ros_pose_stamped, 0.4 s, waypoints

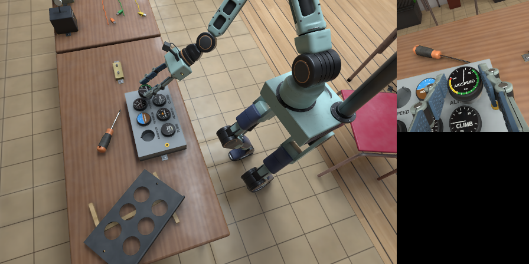R 508 -293 130, 81 -11 -57, -13 -99 0, 52. Base. Camera 630 289 874, -25 -39 -89, -89 45 6
pose: {position: {x: 0.5081, y: -0.2929, z: 0.1296}, orientation: {x: 0.885, y: -0.058, z: 0.461, w: 0.031}}
gripper: {position: 0.0525}
base: {forward: 0.0000, left: 0.0000, turn_left: 0.000}

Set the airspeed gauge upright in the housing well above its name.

pose: {position: {x: 0.5605, y: -0.1547, z: 0.1232}, orientation: {x: 0.884, y: -0.083, z: 0.459, w: 0.042}}
gripper: {position: 0.0435}
